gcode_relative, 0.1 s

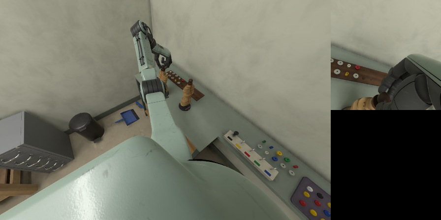R 459 646 278, 0 0 -100, 93 -37 0, 17, tips 19 37 148, 31 73 150, 7 73 149, -13 52 68. Base. Head 55 55. Camera 71 59 738, 33 47 -82, 82 -57 0

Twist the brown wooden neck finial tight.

G91 G1 X-0.3 Y-0.2 Z0.4 A0.1 B-0.1 C-2.6 S1.8
